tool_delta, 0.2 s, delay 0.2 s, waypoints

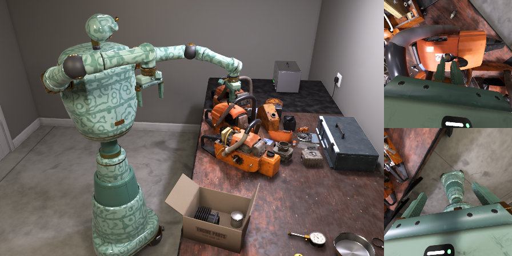R -191 595 1314, 0 100 0, -69 0 -72, 110. L 225 785 1714, 0 100 1, -30 -1 95, 14. Camera 1897, 0 49 87, 100 1 0

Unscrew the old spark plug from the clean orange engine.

R500500500 L498499514500500499500
